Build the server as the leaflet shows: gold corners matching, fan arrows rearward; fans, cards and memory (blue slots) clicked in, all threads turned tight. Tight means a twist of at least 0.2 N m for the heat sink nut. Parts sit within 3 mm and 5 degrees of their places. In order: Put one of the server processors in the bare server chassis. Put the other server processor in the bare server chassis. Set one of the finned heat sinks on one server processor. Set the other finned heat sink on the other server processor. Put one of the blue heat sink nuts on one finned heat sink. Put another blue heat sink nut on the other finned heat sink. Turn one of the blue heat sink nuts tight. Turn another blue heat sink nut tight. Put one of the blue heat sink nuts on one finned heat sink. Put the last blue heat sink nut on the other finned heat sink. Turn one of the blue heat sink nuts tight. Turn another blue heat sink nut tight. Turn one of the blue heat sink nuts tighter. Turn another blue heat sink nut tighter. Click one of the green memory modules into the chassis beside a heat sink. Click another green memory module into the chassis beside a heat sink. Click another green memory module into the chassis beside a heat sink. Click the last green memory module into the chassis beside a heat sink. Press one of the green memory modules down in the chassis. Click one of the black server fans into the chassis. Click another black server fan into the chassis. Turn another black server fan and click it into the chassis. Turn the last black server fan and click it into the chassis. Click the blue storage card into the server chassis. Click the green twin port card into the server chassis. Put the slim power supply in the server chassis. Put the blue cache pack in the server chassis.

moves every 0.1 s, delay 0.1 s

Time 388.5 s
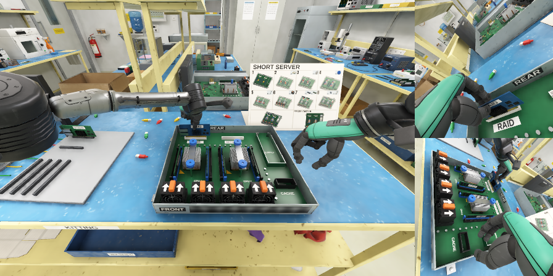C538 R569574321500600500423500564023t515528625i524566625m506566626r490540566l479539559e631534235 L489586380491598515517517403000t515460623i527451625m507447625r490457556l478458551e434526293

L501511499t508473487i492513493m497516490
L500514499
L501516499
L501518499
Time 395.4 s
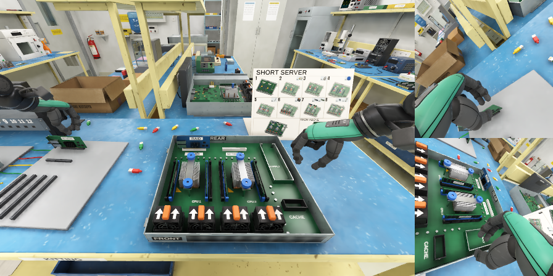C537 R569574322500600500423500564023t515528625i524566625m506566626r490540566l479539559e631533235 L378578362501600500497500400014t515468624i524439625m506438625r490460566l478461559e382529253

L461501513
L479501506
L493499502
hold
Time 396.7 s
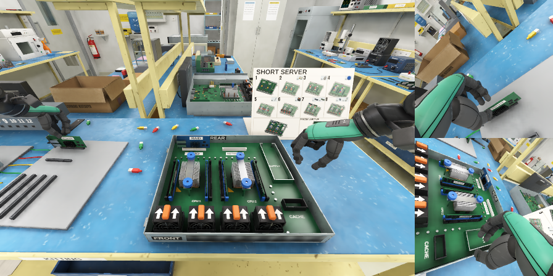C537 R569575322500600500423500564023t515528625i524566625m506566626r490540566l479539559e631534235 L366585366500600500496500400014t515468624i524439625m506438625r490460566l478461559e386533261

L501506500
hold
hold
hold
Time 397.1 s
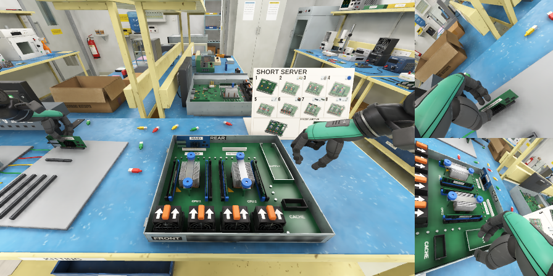C537 R569575322500600500423500564023t515528625i524566625m506566626r490540566l479539559e631534235 L367588366499600500495500400014t515468624i524439625m506438625r490460566l478461559e386535261

hold
hold
L500500499
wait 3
R498501501 Lt500496500i500504500m500505500
R496501502
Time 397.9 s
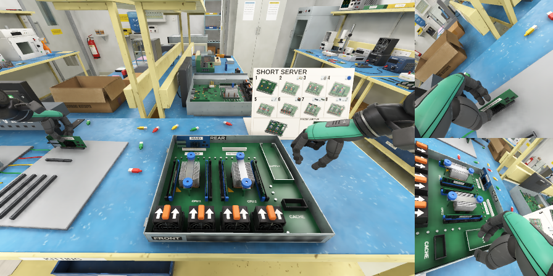C537 R569575322500600500423500564023t515528625i524566625m506566626r490540566l479539559e631534235 L366588366499600500495500400014t515468624i524439625m506438625r490460566l478461559e386535261

R497501502500499500500 Lt500496500i500504500m500505500
Lt500496500i500504500m500506500
Li500504500m500505500
L500498499t500496500i500505500m500505499
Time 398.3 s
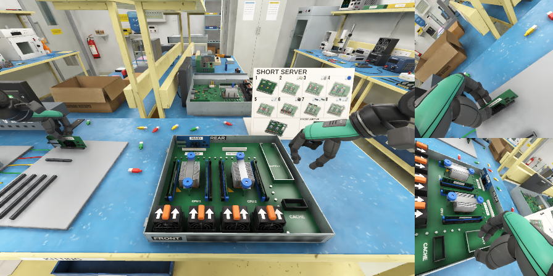C537 R568575322500600500423500563023t515528625i524566625m506566626r490540566l479539559e631533236 L366589365499600500495500400004t515463624i524443625m506444626r490460566l478461559e386535261

L500489499t500496500i500505500
L500477500t501494498i499502499m500504498
L502460501t502483493i497506496m499509495r500500498l501500498
L507451500t504473486i496511494m498514492r500500497e501481500
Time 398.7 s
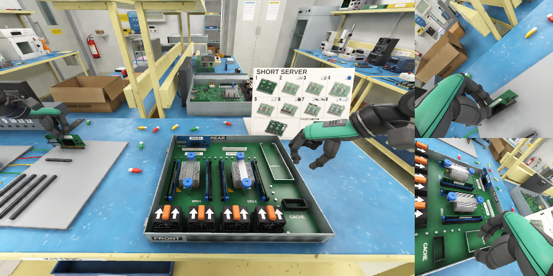C537 R568575322500600500423500563023t515528625i524566625m506566626r490540566l479539559e631533236 L366584365499600500495500400000t515462625i524448626m507447626r490460566l478461559e386533261

L524455500t504472486i497513494l501500497
L543467500m498514492r500500497
L557483499500499499500i497514494m496514492r500500497l500500498
L563494499500499499500t502474487l500500498
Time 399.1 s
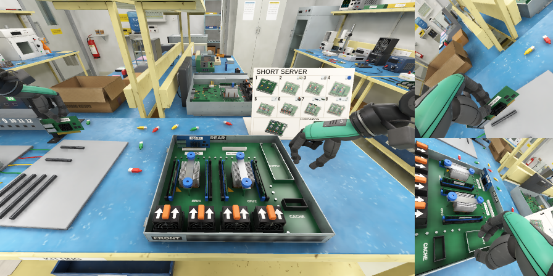C537 R568575322500600500423500563023t515528625i524566625m506566626r490540566l479539559e631533236 L376567365499600500495500400000t516459623i524447625m508448625r490460563l479461556e386527259

L565500499i497513494r500500497l500500498e500494500
L565500499e503492504
L565499499r500499497l500499498e507492507
L565500498500499499500e509493512
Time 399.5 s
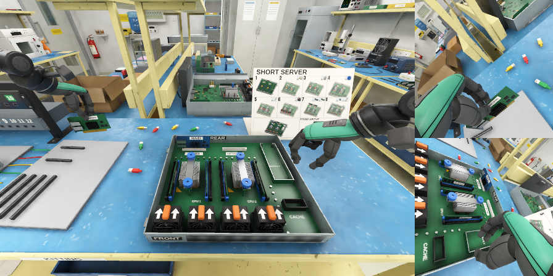C537 R568575322500600500423500563023t515528625i524566625m506566626r490540566l479539559e631533236 L402566365499600500497500400000t515459623i524448625m506449625r490460559l479460554e385525258

L566499499e513491517
L565499499r499499498l500499498e516489519
L565498499
L565499498499499499500
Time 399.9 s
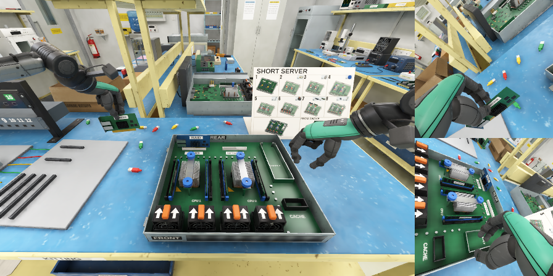C538 R568575322500600500423500563023t515528625i524566625m506566626r490540566l479539559e631533236 L429565365500600500498500400000t515459623i524448625m506449625r490459557l478459552e390520264

L565500498r500498499
L564500499e529489524
L564500499e533487524
L564499499501499500500
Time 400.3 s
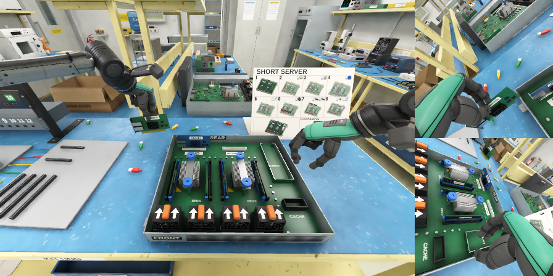C538 R568575322500600500423500563023t515528625i524566625m506566626r490540566l479539559e631533236 L456566364500600499499499400000t515459623i524448625m506449625r490457556l478459551e400517274

L565498499
L565500498e543494522
L565499499e547494520
L565498499e549496517
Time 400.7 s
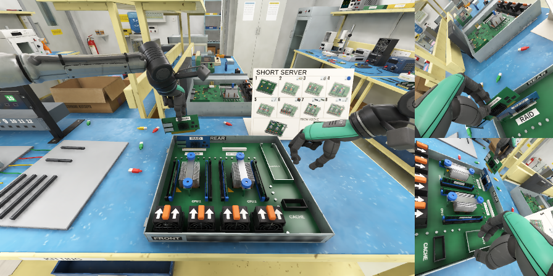C537 R568575322500600500423500563023t515528625i524566625m506566626r490540566l479539559e631534236 L482566364500600500500500400000t515459623i524448625m506449625r490457556l478459551e417514284

L565499498500499499500e553500516
L564499498e555502512
L563501499501499500500e557504509
L560509498e555510504
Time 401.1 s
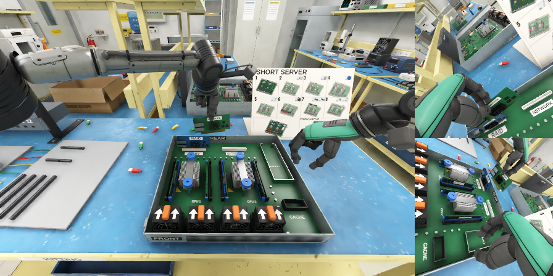C537 R568575322500600500423500563023t515528625i524566625m506566626r490540566l479539559e631533236 L510565364501600499501499400000t515459623i524448625m506449625r490457556l478459551e438513290

L545522499e542515503
L526538499e524523504
L509538500e508524505
R498500500 L502528500e501519504
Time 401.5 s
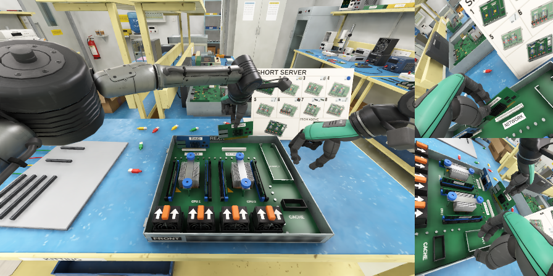C537 R568575322500600500423500563023t515528625i524566625m506566626r490540566l479539559e630534236 L528575364500600500501500400000t515459623i524448625m506449625r490457556l478459551e456520293

L499512500
L500504499
hold
hold
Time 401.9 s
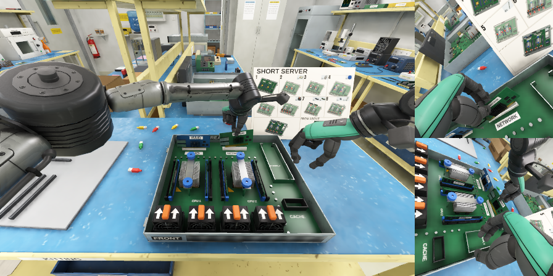C538 R568575322500600500423500563023t515528625i524566625m506566626r490540566l479539559e631533236 L529582363500600500501500400000t515459623i524448625m506449625r490457556l478459551e457524293

hold
hold
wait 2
R499500499
hold
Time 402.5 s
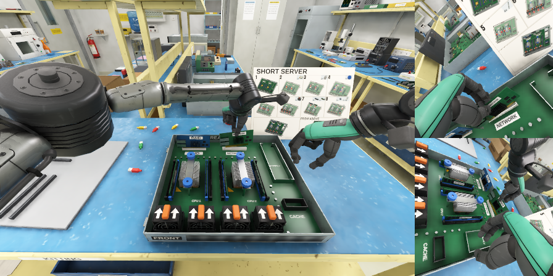C537 R568575322500600500423500563023t515528625i524566625m506566626r490540566l479539559e631533236 L529582363500600500501500400000t515459623i524448625m506449625r490457556l478459551e457524293

hold
hold
L501500499503501504500e503503500
L502501497506502508500e505506500
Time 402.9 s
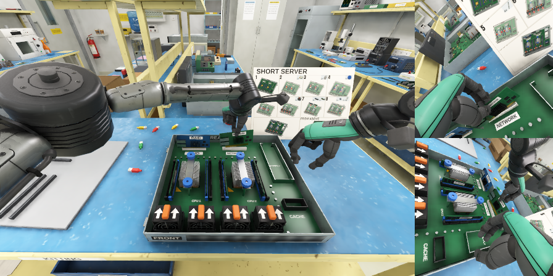C538 R568575322500600500423500563023t515528625i524566625m506566626r490540566l479539559e631533236 L529582363500600500501500400000t515459623i524448625m506449625r490457556l478459551e457524293

L504503496506503510500e508510500
L503502498506502508500e507509500
L501501499504501505500
R500499500
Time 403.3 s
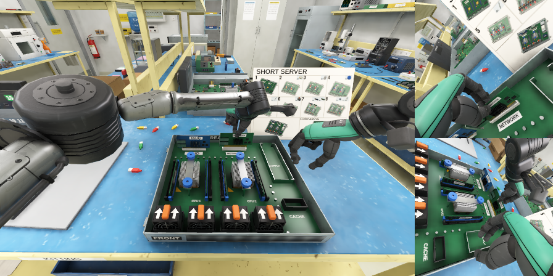C537 R568575322500600500423500563023t515528625i524566625m506566626r490540566l479539559e630534236 L530583363488599509497509400000t515459623i524448625m506449625r490457556l478459551e459528294

hold
hold
L500502499
L500505499e498508501
L500506499e499511502
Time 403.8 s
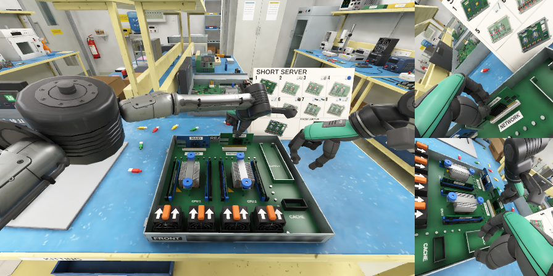C537 R568575322500600500423500563023t515528625i524566625m506566626r490540566l479539559e631533236 L530583363487599510497509400000t515459623i524448625m506449625r490457556l478459551e460528293

L500505500e499510501
hold
hold
hold
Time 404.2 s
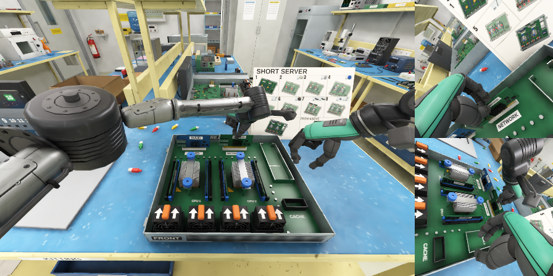C537 R568575322500600500423500563023t515528625i524566625m506566626r490540566l479539559e631533236 L530585363487599510497509400000t515459623i524448625m506449625r490457556l478459551e459531294

hold
L500504500
L500507500e500510501
L500509499e499512501
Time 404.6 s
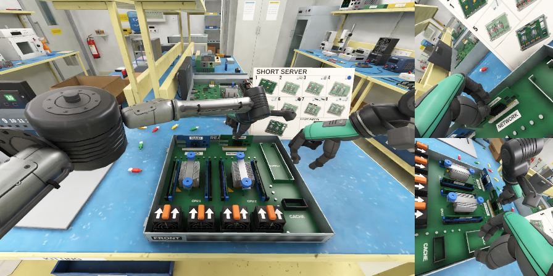C537 R568575322500600500423500563023t515528625i524566625m506566626r490540566l479539559e631533236 L530585363487599510497510401000t515459623i524448625m506449625r490457556l478459551e459531294

L500512499e498512500
L499513500e499512500
L499515500e499513500
L500516500e500513500
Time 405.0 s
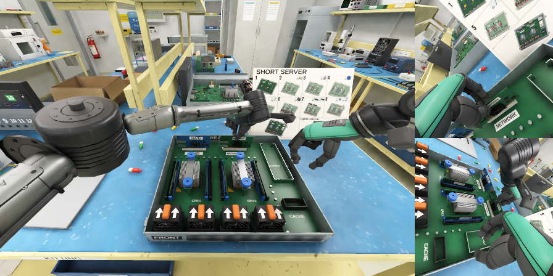C537 R568575322500600500423500563023t515528625i524566625m506566626r490540566l479539559e631534237 L530587363487599511497510401000t515459623i524448624m506449625r490457556l478459551e459535295

L501518500e500513500
Le501511500
hold
L501512500
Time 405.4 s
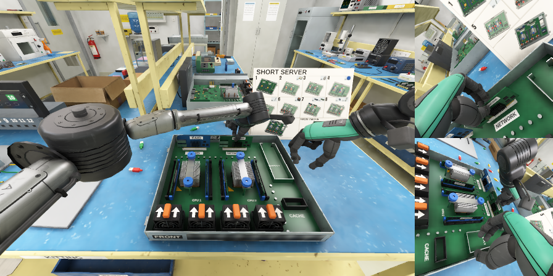C537 R568575322500600500423500563023t515528625i524566625m506566626r490540566l479539559e631534237 L530587364488599511497511401000t514459623i524448624m506449624r490457556l478459551e459538295

L501507500
L501503500
L501498500
L501497500
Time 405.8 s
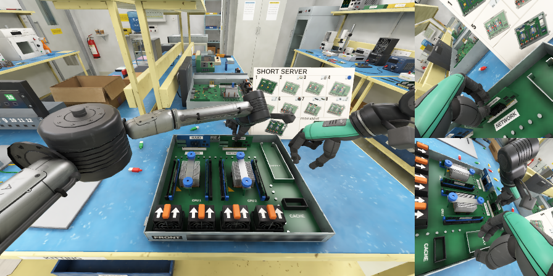C537 R568575322500600500423500563023t515528625i524566625m506566626r490540566l479539559e631533237 L530587363487599510497510401000t514459623i524448624m506449625r490457556l478459551e459537294

L501496500
L501495500
hold
hold
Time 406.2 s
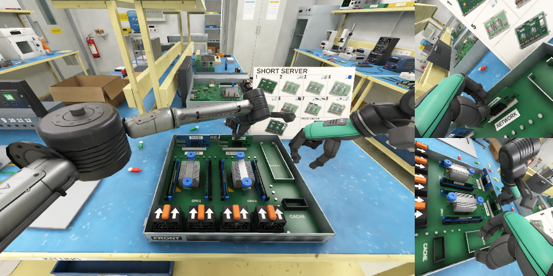C538 R568574322500600500423500563023t515528625i524566625m506566626r490540566l479539559e631533236 L530586363487599509497509400000t515459623i524448625m506448625r490457556l478459551e459537294

L501496499
Rt500497500i500502500m500502500 Lt503479491i497509496m499511494
Rt500492500i500508500m500508500 Lt501493498i499503499m500504498
Rt500486500i500513500m500513500 Lt500501500i500499500m500499500
Rt500483500i500517500m500517500 Lt500501500i501499500m500499500
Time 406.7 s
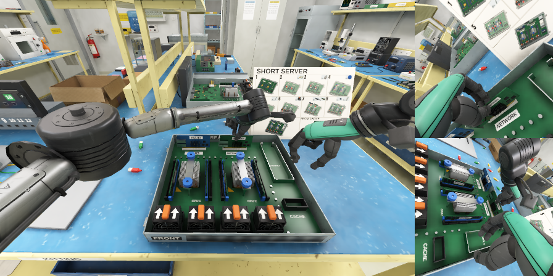C538 R568575322500600500423500563032t515524625i524570625m506570626r490540566l479539559e631533236 L530586363487599510497509400000t514460624i524447625m506448625r490457556l478459551e458537294

R500500499t500485500i500514500m500514500 Lt500501500i500498500m500498500
Lt500501500i500498500m500498500
Lt500503499i500496499m500496499
Li500497500
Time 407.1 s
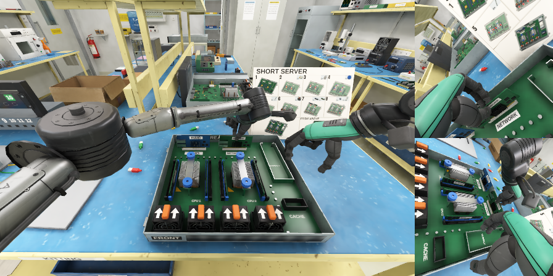C537 R568575322500600500423500563064t515507625i524586625m506586626r490540566l479539559e631533236 L530585363487599510497510401002t514462624i524445625m506445625r490457556l478459551e459537294

Lt500502500i500497500m500496500r500501504l500500502
Lt501502501i500498501l500501503
Lr500502507l501502506
Lm500499500r500500504l500501503
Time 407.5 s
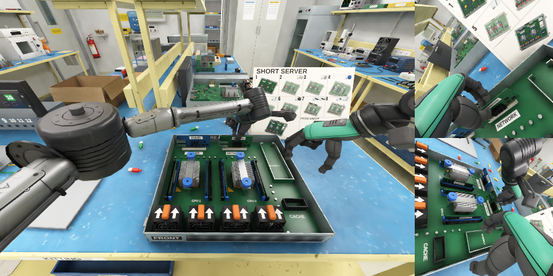C538 R568575322500600500423500563065t515506625i524587625m506587626r490540566l479539559e631533236 L530585363487599510497509400009t515465624i524441625m506441625r490458559l478459553e459537294

L500499500r500499504
L500491500r500500502l500500502
R497500500 L498483499r500500502
R483499502500495500500 L485478497499500496500
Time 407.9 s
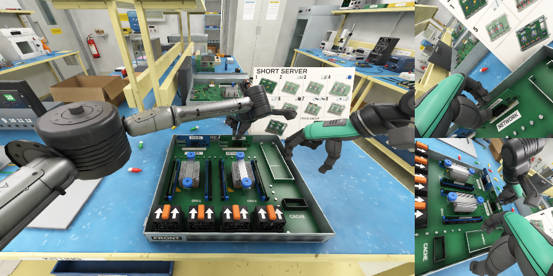C538 R568575322500600500423500563065t515506625i524587625m506587626r490540566l479539559e631533236 L530583363487599510497510400010t515466624i524441625m506440625r490458564l478460557e459536294

R466499504500489500500 L470480494498499492500r500501501l501500502
R449499507500483500500 L454486492497498487500r500501501e438498500
R439499509500480500500 L445493490496498485500e427503493
R436499509500479500500 L441497489496498484500r500501501e425508486
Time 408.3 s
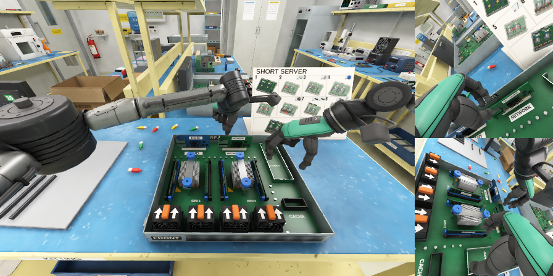C537 R552575324500600500413500549065t515506625i524587625m506587626r490540566l479539559e628531246 L517576360500600508500508400010t515466624i524441625m506440625r490459565l479460559e443535295

R436499508500479500500 L441498488495498484500e428512478
R437498508500479500500 L442497488496498484500e432512471
R439498508500480501500 L445496488496499484500e440510467
R448499507500483501500 L454499490497499487500
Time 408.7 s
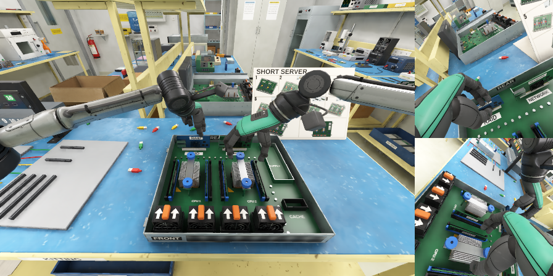C537 R526574327501600499402501520065t515506625i524587625m506587626r490540566l479539559e615526268 L494575355523597504503503400010t515466624i524441625m506440625r490460566l479460559e414538286

R461499505501487501500 L466498493498499490500
R479500503501493501500 L483499496
L495499498
R501499500
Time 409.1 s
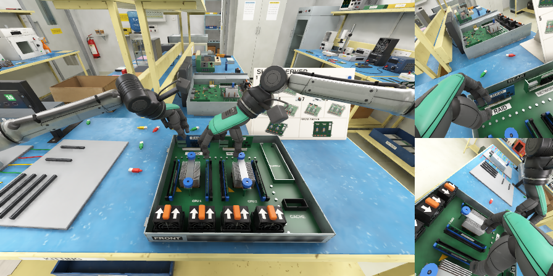C537 R512574329501600500400501504065t515506625i524587625m506587626r490540566l479539559e603526280 L483574352534594502504500400010t515466624i524441625m506440625r490460566l479460559e399541276

hold
hold
hold
L499500500
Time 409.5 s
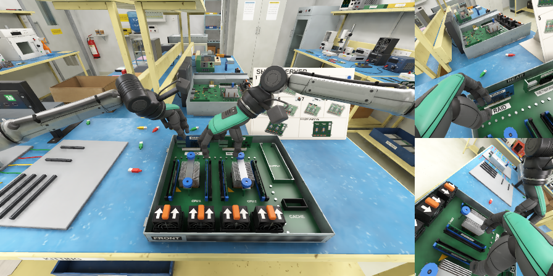C537 R512574329500600500400500505065t515506625i524587625m506587626r490540566l479539559e603526280 L483574352534594501504500400010t515466624i524441625m506440625r490460566l479460559e399541276

hold
hold
L500500500
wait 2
B499501500
B499504500
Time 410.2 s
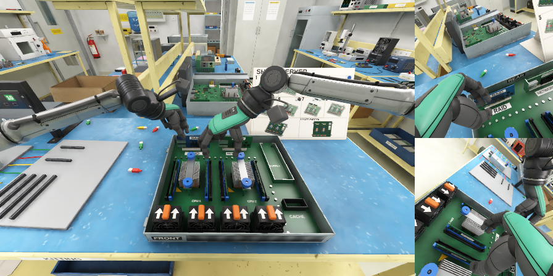C537 R512574329500600500400500505065t515506625i524587625m506587626r490540566l479539559e603526280 L482575352534594501504500400010t515466624i524441625m506440625r490460566l479460559e399541276

B500509500
B500515500
B499520500
B499524500
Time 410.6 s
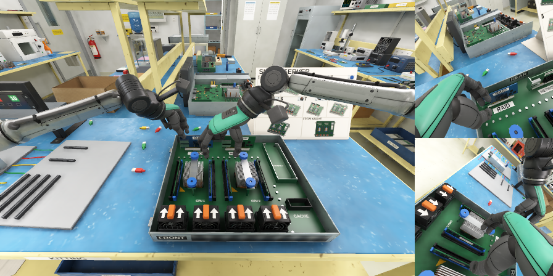C537 R511574329500600500400500505065t515506625i524587625m506587626r490540566l479539559e603526280 L482575352533594501504500400010t515466624i524441625m506440625r490460566l479460559e399541276

B499528499
B499533499
B499538499
B499542500
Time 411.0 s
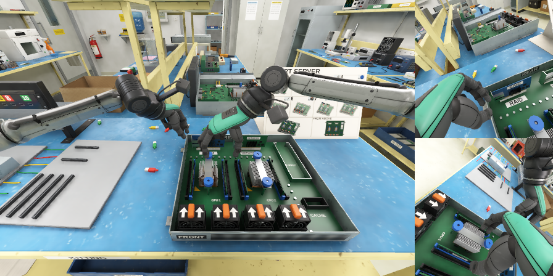C537 R511574329500600500400500505065t515506625i524587625m506587626r490540566l479539559e604527280 L482574352533594501504500400010t515466624i524441625m506440625r490460566l479460559e400541276

B498546500
B498549500
B498553499
B498556499
